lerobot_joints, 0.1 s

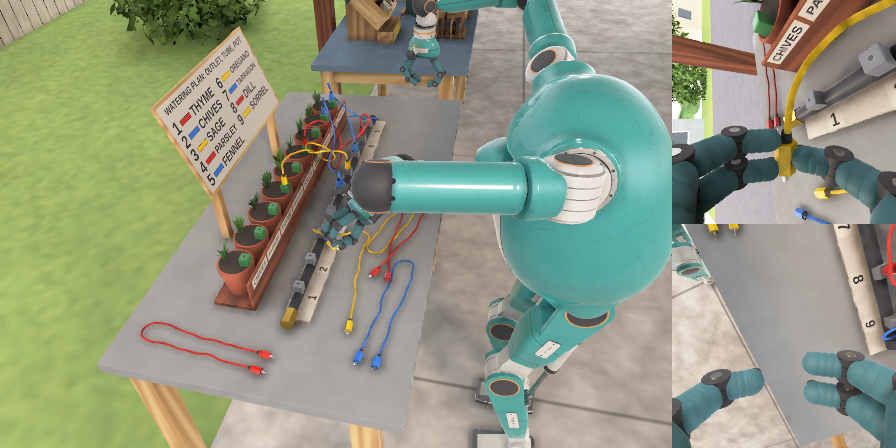R joints 63 105 -43 112 108 -90 49, 369 -424 224, 1 1 -100, 94 -35 0, 26, tips 0 -23 130, 12 21 131, -12 21 131. L joints 103 41 -103 116 -129 112 -25, 492 204 137, 59 64 -49, -21 -46 -86, 7, tips 0 14 128, 12 -10 131, -12 -10 130. Torso joints 471. Base. Camera 195 1022 933, 25 -72 -65, -96 -25 -8
{"right_j1.pos": 62.7, "right_j2.pos": 105.2, "right_j3.pos": -42.6, "right_j4.pos": 112.4, "right_j5.pos": 107.9, "right_j6.pos": -90.4, "right_j7.pos": 49.1, "right_grip.pos": 21, "right_thumb_x.pos": 0.0, "right_thumb_y.pos": -22.6, "right_thumb_z.pos": 129.9, "right_index_x.pos": 11.5, "right_index_y.pos": 20.7, "right_index_z.pos": 130.8, "right_middle_x.pos": -11.5, "right_middle_y.pos": 21.2, "right_middle_z.pos": 130.6, "left_j1.pos": 103.4, "left_j2.pos": 40.9, "left_j3.pos": -103.3, "left_j4.pos": 116.0, "left_j5.pos": -129.4, "left_j6.pos": 112.2, "left_j7.pos": -25.1, "left_grip.pos": 6, "left_thumb_x.pos": 0.0, "left_thumb_y.pos": 13.9, "left_thumb_z.pos": 128.2, "left_index_x.pos": 11.5, "left_index_y.pos": -10.4, "left_index_z.pos": 130.7, "left_middle_x.pos": -11.5, "left_middle_y.pos": -10.3, "left_middle_z.pos": 130.3, "t1.pos": 470.7, "forward.pos": 0.0, "left.pos": 0.0, "turn_left.pos": 0.0}

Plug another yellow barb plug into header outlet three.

{"right_j1.pos": 62.5, "right_j2.pos": 105.1, "right_j3.pos": -42.6, "right_j4.pos": 112.3, "right_j5.pos": 107.9, "right_j6.pos": -90.2, "right_j7.pos": 49.1, "right_grip.pos": 21, "right_thumb_x.pos": 0.0, "right_thumb_y.pos": -22.8, "right_thumb_z.pos": 130.0, "right_index_x.pos": 11.5, "right_index_y.pos": 20.6, "right_index_z.pos": 130.8, "right_middle_x.pos": -11.5, "right_middle_y.pos": 21.9, "right_middle_z.pos": 131.3, "left_j1.pos": 108.8, "left_j2.pos": 25.7, "left_j3.pos": -111.5, "left_j4.pos": 107.5, "left_j5.pos": -125.8, "left_j6.pos": 115.5, "left_j7.pos": 2.2, "left_grip.pos": 0, "left_thumb_x.pos": 0.0, "left_thumb_y.pos": -0.9, "left_thumb_z.pos": 117.9, "left_index_x.pos": 11.5, "left_index_y.pos": 4.3, "left_index_z.pos": 121.2, "left_middle_x.pos": -11.5, "left_middle_y.pos": 4.5, "left_middle_z.pos": 121.0, "t1.pos": 471.2, "forward.pos": 0.0, "left.pos": 0.0, "turn_left.pos": 0.0}
